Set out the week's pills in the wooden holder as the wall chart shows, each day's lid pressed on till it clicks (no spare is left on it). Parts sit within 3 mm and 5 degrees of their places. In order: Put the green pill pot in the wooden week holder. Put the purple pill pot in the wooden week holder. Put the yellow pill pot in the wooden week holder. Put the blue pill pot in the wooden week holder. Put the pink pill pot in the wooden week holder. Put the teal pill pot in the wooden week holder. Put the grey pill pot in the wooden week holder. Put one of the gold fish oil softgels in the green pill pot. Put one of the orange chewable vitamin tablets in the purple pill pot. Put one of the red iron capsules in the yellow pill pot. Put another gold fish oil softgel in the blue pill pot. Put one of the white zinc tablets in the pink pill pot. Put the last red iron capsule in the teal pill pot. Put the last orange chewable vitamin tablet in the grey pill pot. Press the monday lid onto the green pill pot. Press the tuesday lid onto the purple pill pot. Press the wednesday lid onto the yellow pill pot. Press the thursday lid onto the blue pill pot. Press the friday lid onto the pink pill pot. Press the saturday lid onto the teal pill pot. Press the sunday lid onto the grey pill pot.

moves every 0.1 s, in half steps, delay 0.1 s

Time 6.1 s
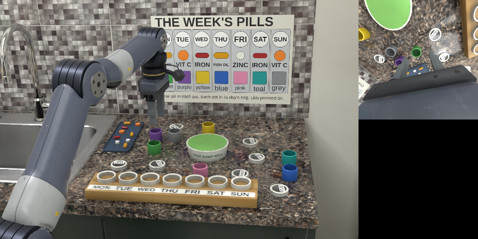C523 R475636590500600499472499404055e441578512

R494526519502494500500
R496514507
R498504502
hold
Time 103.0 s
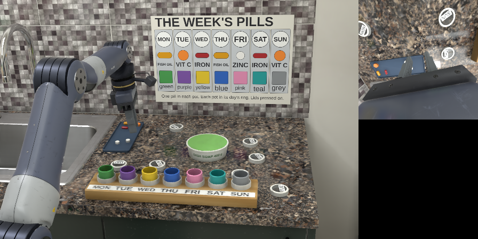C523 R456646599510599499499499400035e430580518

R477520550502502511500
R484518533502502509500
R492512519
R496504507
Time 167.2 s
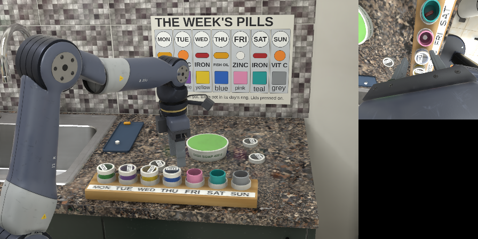C523 R494641541504600501528500404059e439560481

R585500560503500486500
R583504559505500485500
R585510560505500485500
R585514560505500485500
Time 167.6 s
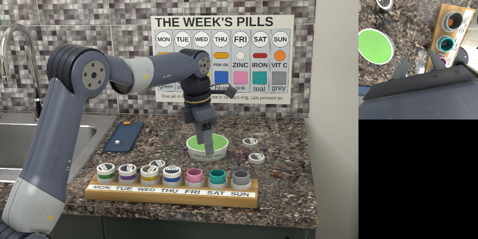C523 R513641554514599504528500404059e450569492

R585518560505500485500
R583522559505500485500
R580526556503500486500
R567528548503500488500
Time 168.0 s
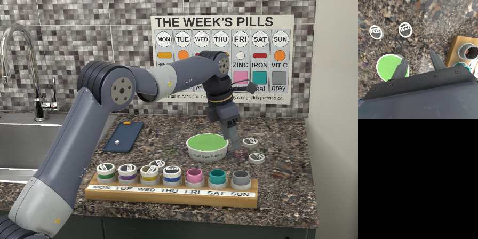C523 R532645567524597506528500404059e462583504

R553526536504500491500
R538522525504500493500
R523520515
R510510508
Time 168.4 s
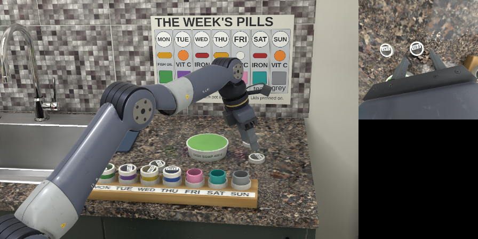C523 R542650574529595508528500404059e467593508

hold
hold
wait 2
R498498498
R497496497
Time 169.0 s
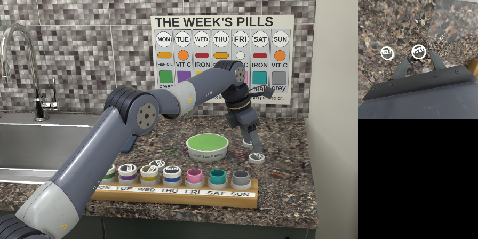C523 R543652575529595508528500404059e468595509

hold
hold
hold
R502508498
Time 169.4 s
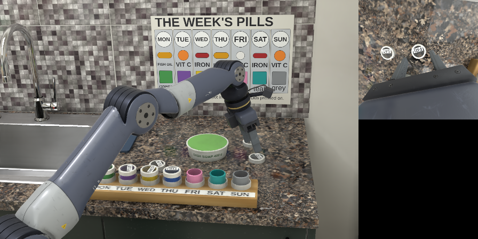C523 R543652575529595508528500404059e467595509

R506520499
R510530500
R510530500
R508528500
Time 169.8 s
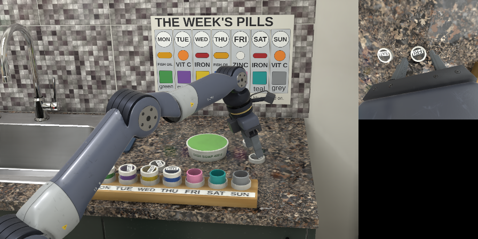C523 R545658576529595508528500404059e469598510

R506520501
R504514501
R502510500
R500504498
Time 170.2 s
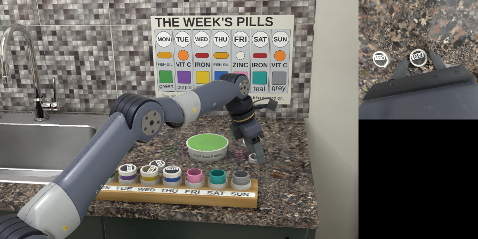C523 R546662576529595508528500404059e470600511

hold
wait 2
R500498500500500498482
hold
hold
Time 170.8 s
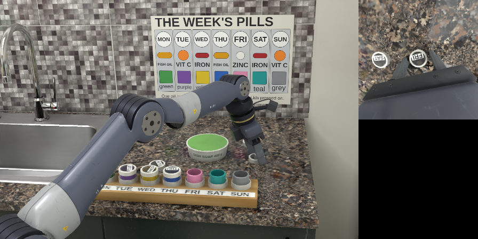C523 R546662576530595508528500404059e470600511

hold
hold
R498498498
R498488498500500500495
R497474497
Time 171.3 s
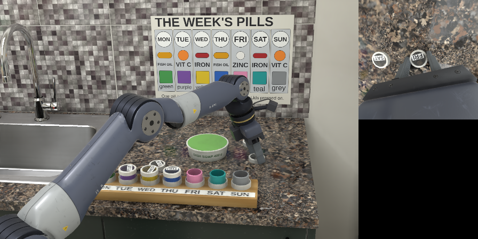C523 R546662576530595508528500404046e470600511

R490456490
R478442479
R461438463
R442440446
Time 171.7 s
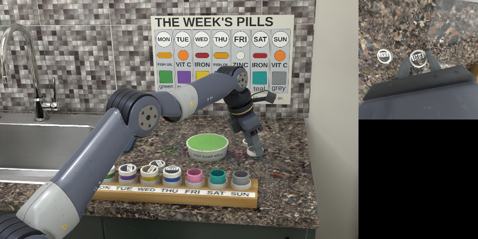C523 R543652573530595508528500404046e465589506

R429446433
R426458428
R424468426
R420476425
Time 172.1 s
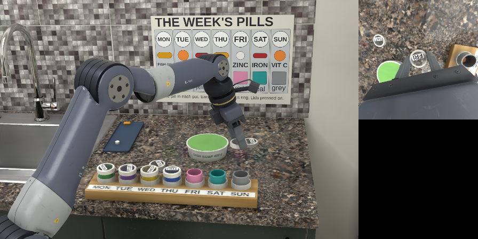C523 R530642561531595509528500404046e455573496

R420482425
R419488423
R426496428500502502500
R436504439
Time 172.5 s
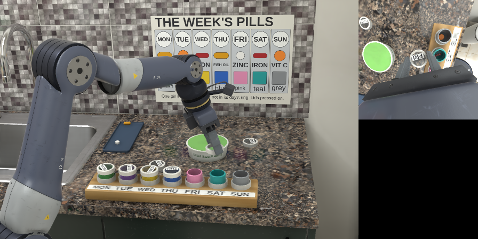C523 R513639544531595509528500404046e439559480

R451512454
R468514470
R483510484
R493504492
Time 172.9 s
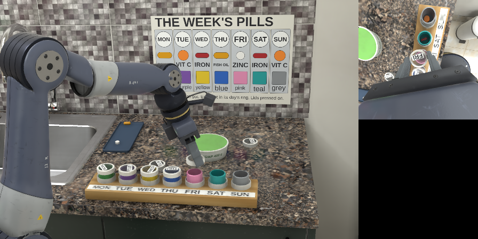C523 R501641534530595509527500404046e430555471

hold
hold
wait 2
R502500500
hold
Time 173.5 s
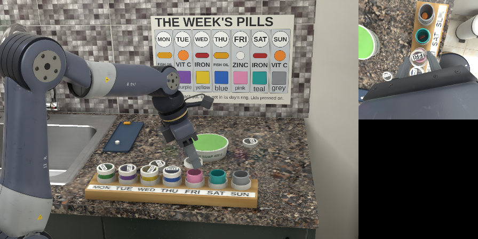C523 R501641533530595508527500404046e430554471

hold
hold
R502516498500500500490
R502534498
R502532498
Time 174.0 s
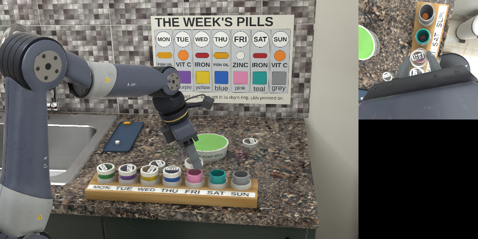C523 R501643533530595508527500404045e431555471

R500522498
R500512498
R500510500
R500510500
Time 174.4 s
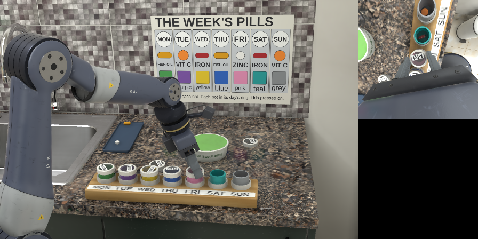C523 R501648533530595508527500404045e432555473

R500514500
R502520500
R502522500
R502522498
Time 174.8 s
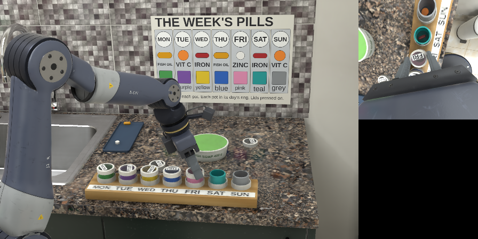C523 R501649533531595509527500404045e432555473

hold
hold
R500510500498500502514
R500500500
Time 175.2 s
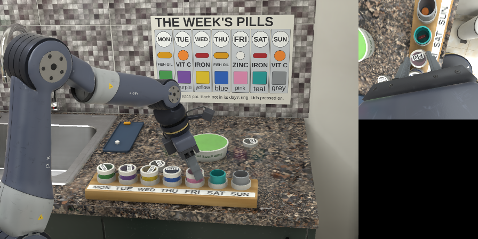C523 R501649533530595509527500404046e432555473

hold
R498490498
R498480498
R502468502
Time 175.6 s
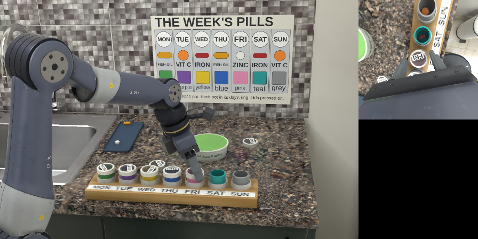C523 R501648533530595508527499404059e432556473

R509462514500498498500
R519464533503494497500
R536474561503490495500
R551486585502488490500
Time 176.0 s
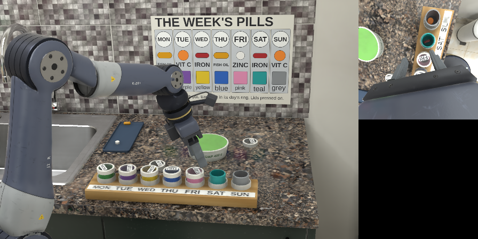C523 R505641538531594510530500405059e432556473

R557496596503486488500
R558502599505486489500
R558506599506484489500
R557512596507484487500
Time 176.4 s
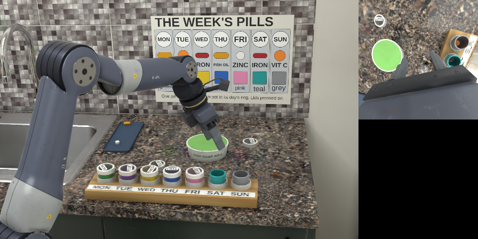C523 R517640560537592515540499408059e442562487

R557516594507484487500
R557518596507484487500
R557522596509484488500
R554526592508486490500
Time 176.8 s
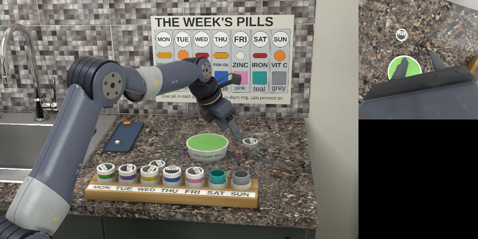C523 R530644581542587524551499414059e452574501

R546530578506488491500
R536530561506490493500
R526524542505494495500
R515518524503496497500
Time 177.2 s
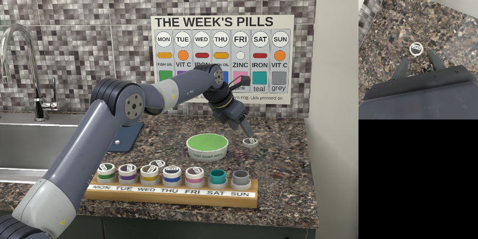C523 R539651597545584531558500418059e460591512

R508510512503498497500
hold
hold
hold
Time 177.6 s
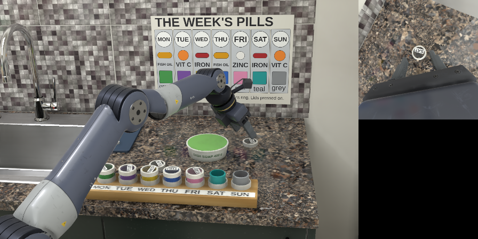C523 R540653600546583533558500419059e462595514

hold
hold
R498496498
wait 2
R498498498
hold
R500500498
R504506501
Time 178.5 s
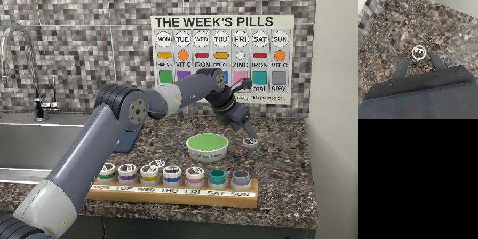C523 R540652599546583533558500419059e462595514

R507516504
R511524506
R515526507
R515522507
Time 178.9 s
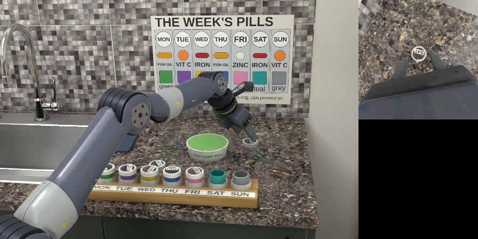C523 R542657601546583533558500419059e464600516

R511518506
R507514504
R505510503
hold
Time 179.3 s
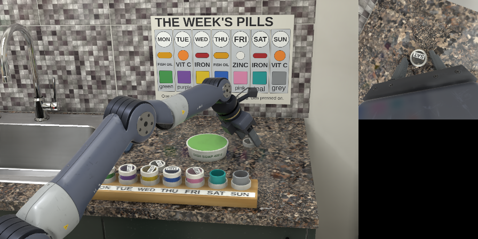C523 R545661602546583533558500419059e466604518

hold
hold
hold
R498498498500500500482
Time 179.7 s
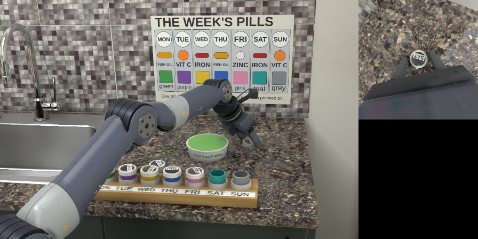C523 R545661603546583533558500419059e466605518

hold
hold
hold
hold
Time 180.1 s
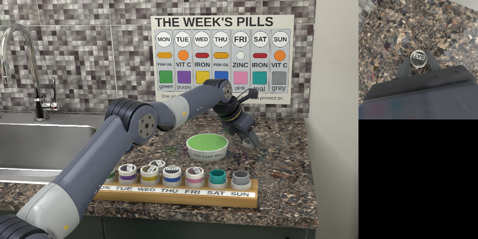C523 R545661603546583532558500419045e466605518

hold
R498496500500500500496
R498484498
R497470495
R494454482500502500500
R487446466500506500500
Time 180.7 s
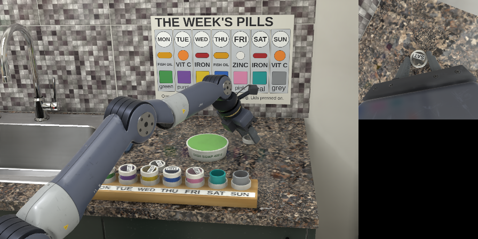C523 R545657602546583532558500419045e466604517

R477444444500508500500
R469448428500508500500
R465454417500508500500
R463464414500510502500
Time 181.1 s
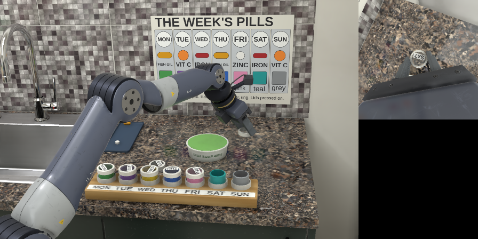C523 R540646589548583530554500416045e460587509

R464472412500510502500
R464476410498510500500
R463480408498510500500
R460484409500510502500
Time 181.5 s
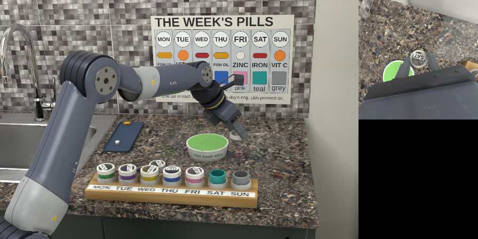C523 R532640570550583527547500412045e450570495

R461486407500510502500
R463490406500510500500
R463496406498510500500
R462500410498508502500
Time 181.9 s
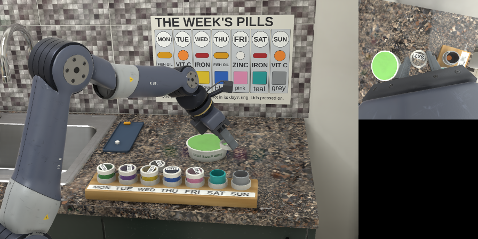C523 R523638549552582523541500409045e440560481

R468504423500506502500
R473508437500506500500
R481512455
R488512471
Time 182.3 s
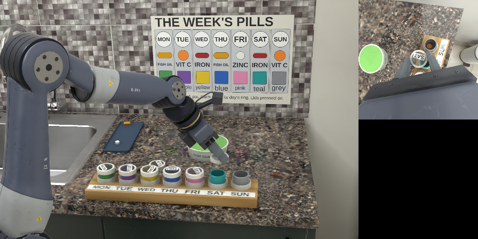C523 R516639534552583521537500407045e431555470

R495506485500502502500
hold
R500500500
hold
hold
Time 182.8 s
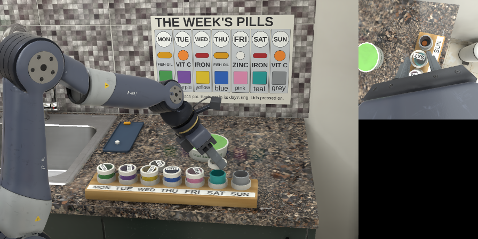C523 R515641531552583520536500407045e430554468

hold
R500500500
hold
R500500500
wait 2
R500516498500500498490
R500532498
R500530500500500500500
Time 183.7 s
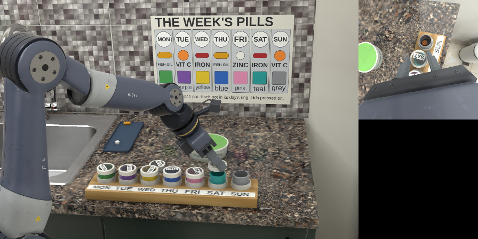C523 R516643531552583520536500407045e430554469

R498522500
R498514498
R500510498
R502510500
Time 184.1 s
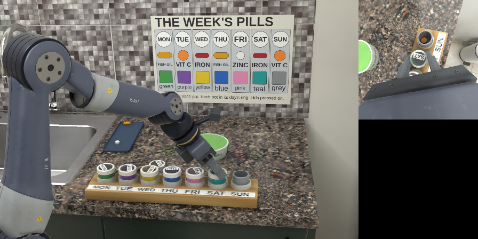C523 R515648531552583520536500407045e432555470

R502512500
R504516501
R504520501
hold
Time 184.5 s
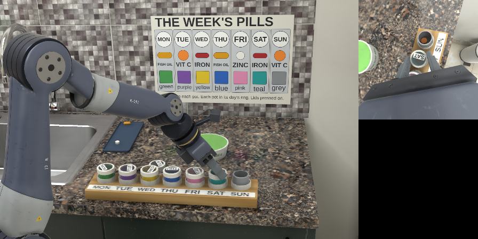C523 R516648531553582520536500407045e433555471

hold
R502510500500500502514
R498502500
R500496500500500502500
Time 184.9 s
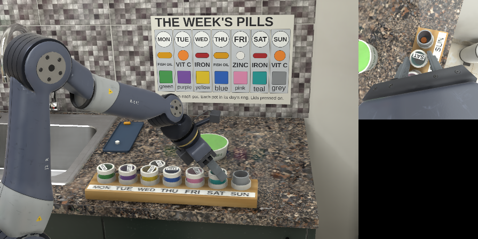C523 R516649531553583520536500407057e433555471

R498490500
R500482500
R498470502
R490464508499504504500
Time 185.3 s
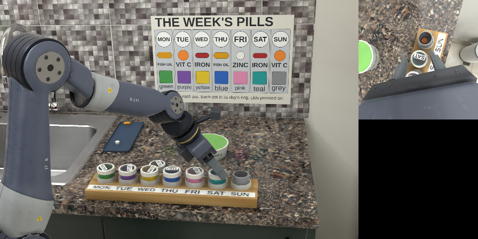C523 R516646531552583520536500407059e432555470

R477466520496506509500
R456476544494510517500
R435488564492514525500
R428502568492516529500
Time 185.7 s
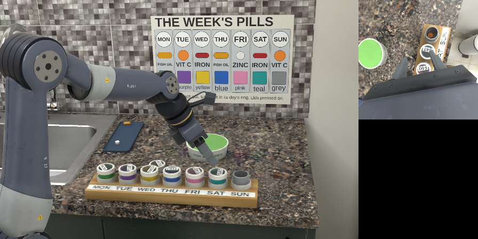C523 R506640540543589513528500404059e431555473

R428510568493518531500
R430516567494518529500
R430520567496518530500
R430526567497518532500
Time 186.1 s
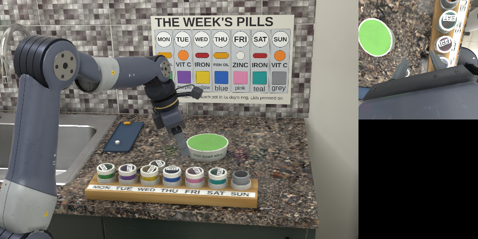C523 R493642553526596504517499401059e433558482

R430530567497516530500
R440532559498514526500
R451532547500512520500
R469528530501508515500
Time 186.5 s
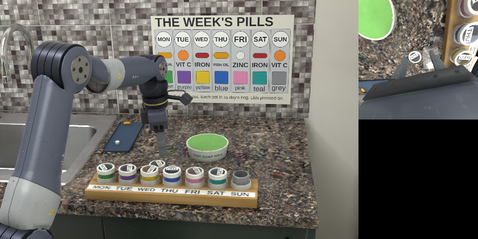C523 R478649568504600500503499400059e437566497

R480522518500504508500
R490510506501502504500
hold
R500498498
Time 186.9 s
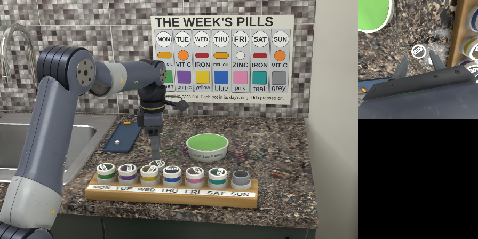C523 R475652570500600500501500400059e438568499

hold
R500502498
R500510498
R500520498
R500530498
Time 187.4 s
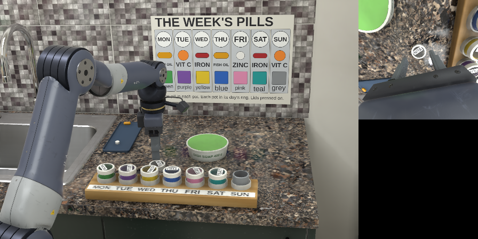C523 R475653570500600500501500400059e438568500

R500534498
R500530498
R500522498
R500514498
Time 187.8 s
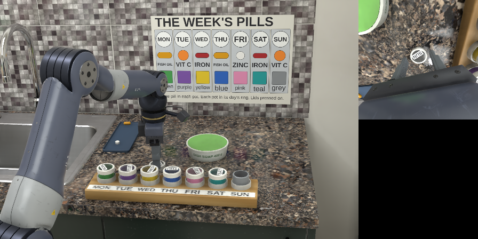C523 R475660570500600500501500400059e439569501

R500510498
hold
hold
R498500498
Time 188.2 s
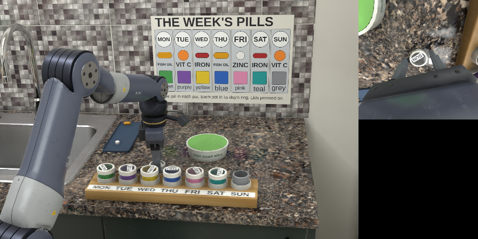C523 R475663570500600500501500400059e439570502

hold
R500498498500500500483
hold
hold
hold
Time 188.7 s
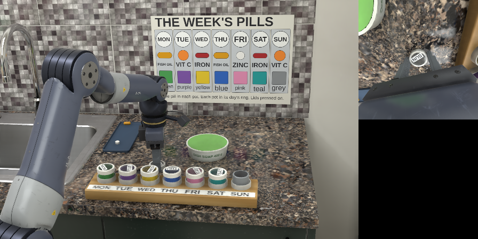C523 R475663570500600500501500400046e439570502

R498496500
R500484498500500500495
R503470497
R513454487
R527444477
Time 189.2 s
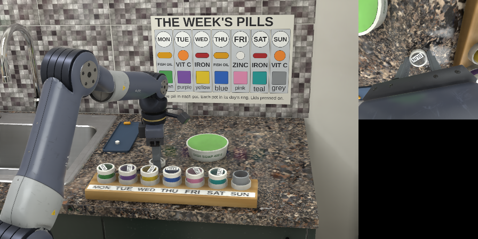C523 R475659570500600500502500400045e439568500

R545442463
R562446450
R572456442
R575464439
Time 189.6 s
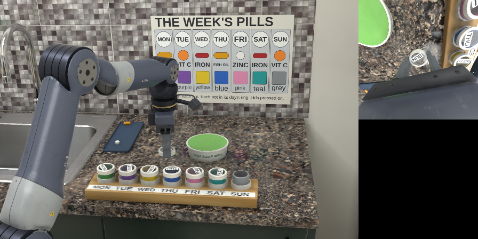C523 R487647561500600500501500400045e442565493

R577472439
R577478439
R579482437
R580486436
